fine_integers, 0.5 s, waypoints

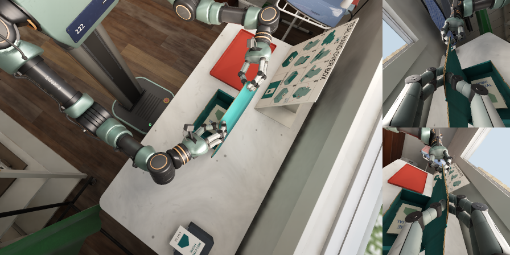R 658 -95 277, 34 90 -26, 81 -14 57, 0, tips 0 -6 145, 12 9 146, -12 7 146. L 672 83 277, 21 -94 -27, -82 -2 -57, 0, tips 0 6 144, 12 -8 146, -12 -7 146. Base. Camera 683 -278 853, -18 22 -96, 86 51 -4
65786,-9543,27722,-13629,-17926,-16540,0,0,-586,14470,1151,866,14609,-1152,724,14568,67179,8312,27654,12072,-18537,15738,0,0,626,14407,1152,-826,14646,-1151,-687,14590,0,0,0

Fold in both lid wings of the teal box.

64364,-9496,23495,-7839,-24140,-20982,0,0,1891,12893,1152,-1096,13647,-1152,-1167,13583,65677,8493,23467,5875,-23856,20512,32,0,-1690,12960,1151,1301,13549,-1152,1201,13603,5,-46,0
